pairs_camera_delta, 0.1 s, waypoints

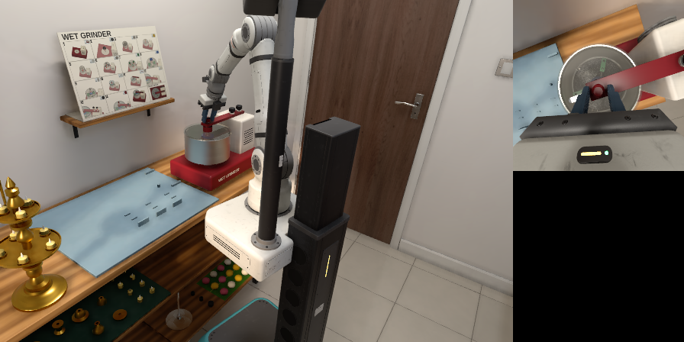R -211 -228 1615, -28 70 66, 76 -26 60, 33. Base. Camera 1611, 6 -89 -46

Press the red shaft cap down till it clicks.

position x=+0 y=-3 z=-1 rotation rx=-2.7 ry=+0.9 rz=-2.1 | base forward=+0 left=+0 turn_left=+0.0
